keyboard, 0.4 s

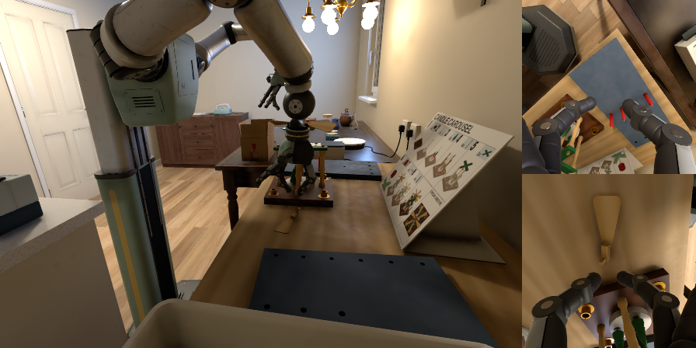R 80 274 681, -4 99 14, -90 -9 42, 17, tips 0 -18 145, 23 103 129, 0 17 147, -23 102 129. L 91 89 1207, 1 100 0, 84 -1 54, 30, tips 0 25 145, 23 -102 129, 0 -23 147, -23 -101 130. Base. Camera 371, -2 32 95, 100 5 0

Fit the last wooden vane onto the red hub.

R> f38 s1 e3 x1
